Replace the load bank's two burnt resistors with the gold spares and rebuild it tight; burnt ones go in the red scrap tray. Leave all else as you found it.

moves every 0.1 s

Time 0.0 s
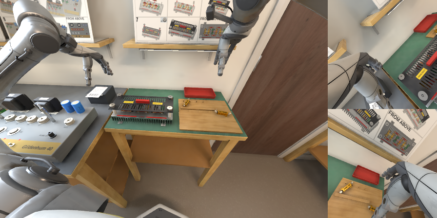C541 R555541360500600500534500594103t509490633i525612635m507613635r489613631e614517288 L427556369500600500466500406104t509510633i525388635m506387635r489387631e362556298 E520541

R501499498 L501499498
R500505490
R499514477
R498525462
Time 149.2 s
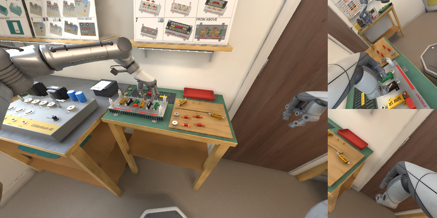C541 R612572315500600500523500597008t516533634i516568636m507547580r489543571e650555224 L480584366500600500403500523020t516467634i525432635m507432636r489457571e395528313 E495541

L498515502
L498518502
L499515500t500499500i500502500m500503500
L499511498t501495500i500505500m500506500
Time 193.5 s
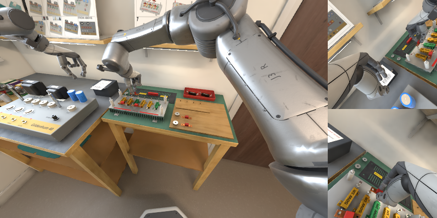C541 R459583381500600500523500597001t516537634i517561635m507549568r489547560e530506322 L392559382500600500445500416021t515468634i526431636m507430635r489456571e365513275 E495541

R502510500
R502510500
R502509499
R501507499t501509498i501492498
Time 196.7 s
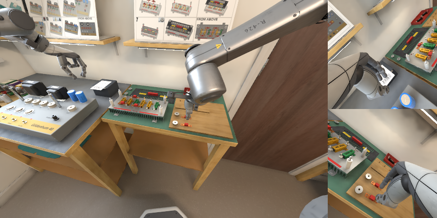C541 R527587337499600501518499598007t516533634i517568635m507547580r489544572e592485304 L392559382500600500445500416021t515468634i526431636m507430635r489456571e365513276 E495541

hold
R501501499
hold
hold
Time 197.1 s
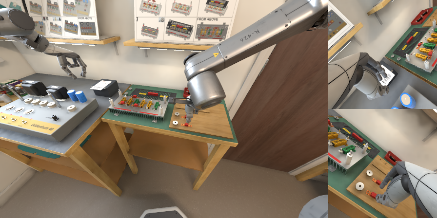C541 R528590337500600500519500598007t516533634i517568635m507547580r489544572e592487306 L392559382500600500445500416021t515468634i526431636m507430635r489456571e365513275 E495541

R500506500500501500500
R500515500500502500500
R500520500
R500519499i500499500
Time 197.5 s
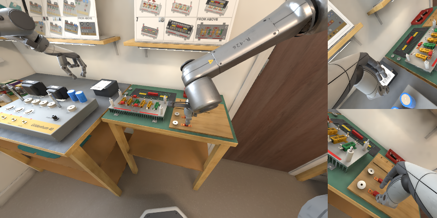C541 R528595337500600500520500598007t516533634i517568635m507547580r489544572e589489309 L392559382500600500445500416021t515468634i526431636m507430635r489456571e365513275 E495541

R501515499t501503500i500496500e491507510
R501510499t501504500i500495500
R501504499i500495500
Rt500503500i500495500
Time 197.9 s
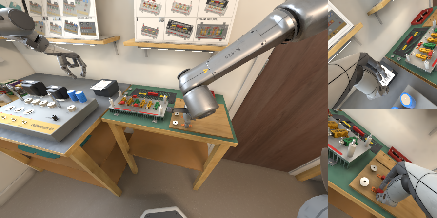C541 R528600337500600500520500598002t516536634i517564636m507547580r489544572e586491312 L392559382500600500445500416021t515468634i526431636m507430635r489456571e365513275 E495541

Rt500499500i500499499
R501500499t500504499i501495498m500500499r500500499
R501500499t501509497i502492497m500500497r500500497
R501499499t501512497i502490497m500500496r500500497
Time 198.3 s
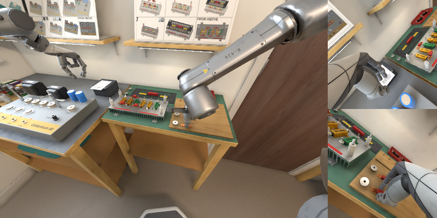C541 R528600337500600500520500598001t516537634i518561635m507547579r489544570e586491312 L392559382500600500445500416021t515468634i526431636m507430635r489456571e365513275 E495541

R501496499t501511497r500500497
R501485499t501510497m500500497r500500497
R500471500t501510497m500500497r500500497
R492456506t501510497m500500497r500500497
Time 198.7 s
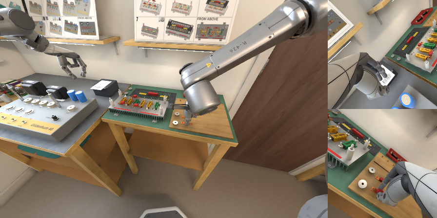C541 R528594337500600500520500598000t516538634i518562635m507547575r489544566e589488308 L392559382500600500445500416021t515468634i526431636m507430635r489456571e365513275 E495541

R482447514t501510497i501490496m500500497r500501497e502480481
R469454524500501500500e485485493
R458468534t501510497m500500497r500501497e468494508
R450484540e456504520
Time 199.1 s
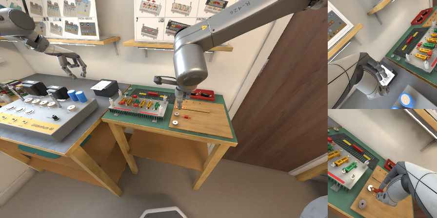C541 R516577347500600500521500598000t516538634i517561635m507547571r489545563e584482305 L392559382500600500445500416021t515468634i526431636m507430635r489456571e365513276 E495541

R447494542t501510497m500500497r500501498e451510525
R447499542500501501500e449515526
R448500542501501501500t501510497m500501498r500502499
R449504541
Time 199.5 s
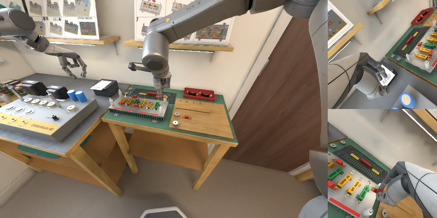C541 R494575364501600499523501597001t516538634i517561635m507548568r489546561e564487314 L392559382500600500445500416021t515468634i526431636m507430635r489456571e365513275 E495541

R451509539
R464517529
R480523516
R494520505
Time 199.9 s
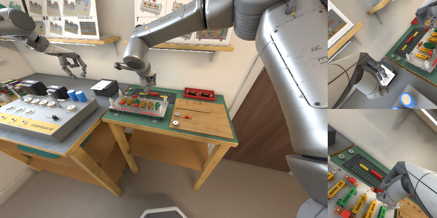C542 R479581376501600499522501597001t516538634i517561635m507548568r489547560e549497321 L392560382500600500445500416021t515468634i526431636m507430635r489456571e365513275 E495541

hold
R501502499
hold
hold
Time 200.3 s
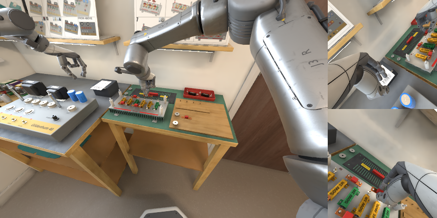C541 R478583377500600500522500597001t516538634i517561635m507548568r489547560e548498322 L392559382500600500445500416021t515468634i526431636m507430635r489456571e365513275 E495541

R501502500500501500500
R501505500500502500500
R501509499
R501510499
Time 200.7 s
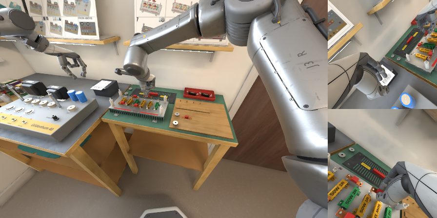C541 R478586377500600500524500597001t516538634i517561635m507548568r489547560e547499322 L392559382500600500445500416021t515468634i526431636m507430635r489456571e365513275 E495541

R501510499
R501508499t501509497i501491497
R501505499t500504499i500496499
R501502499t500499500i500501500
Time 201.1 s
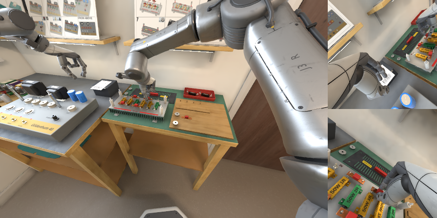C541 R478589377500600500524500597001t516538634i517562635m507548568r489547560e546501323 L392559382500600500445500416021t515468634i526431636m507430635r489456571e365513275 E495541

hold
Rt500499500
Ri500501500
Rt500498500i500502500
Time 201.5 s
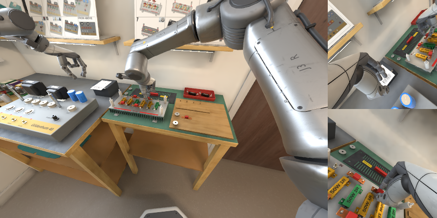C541 R478590377500600500524500597003t516536634i517563635m507548568r489547560e546501323 L392559382500600500445500416021t515468634i526431636m507430635r489456571e365513275 E495541

Rt499496500i499504500
Rt499497500m500500501
Ri500503500m500500502r500498505
R501497499i500502500m500499508
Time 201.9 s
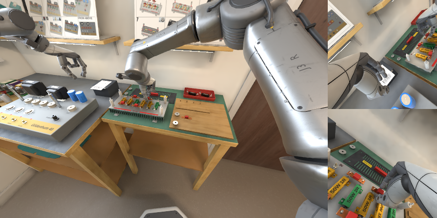C541 R478590377500600500524500597009t516532634i517567635m507548569r489546561e546501323 L392559382500600500445500416021t515468634i526431636m507430635r489456571e365513275 E495541

R501493499m500499505r500499506
R502481499m500497505r500499506
R506470497i500501500m500500506r500498506e507487493
R520465489t500504499i500496499r500499503e521479488
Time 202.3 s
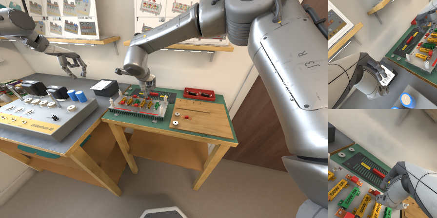C542 R478583376500600500524500597008t516532634i517569635m507546577r489544570e548498321 L392559382500600500445500416021t515468634i526431636m507430635r489456571e365513275 E495541

R536470480t500501500i499499500r500499501e535476486
R549482475t500502500i500498500e546479486
R556493472t500506499i501495499m500500498r500500498e550483485
R558499470499499500500t500499500i500501500m500500501r500500501e552488484
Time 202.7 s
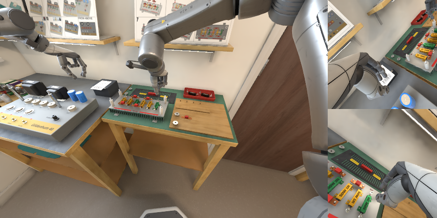C541 R493575369500600501524499597006t516535634i517567635m507547580r489543571e565488315 L392559382500600500445500416021t515468634i526431636m507430635r489456571e365513275 E495541

R558500470r500500501e552491482
R558503469t499496501
R556508470
R550520473
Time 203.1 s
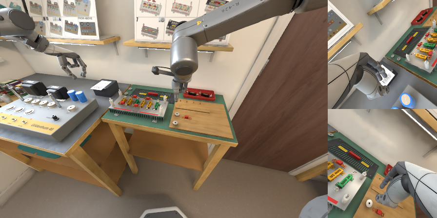C541 R519576356499600501523499597008t516533634i517568635m507547581r489543571e587485307 L392559382500600500445500416021t515468634i526431636m507430635r489456571e365513275 E495541

R542531478499499499500
R526533486e512512504
R512527494e499509509
R503515497
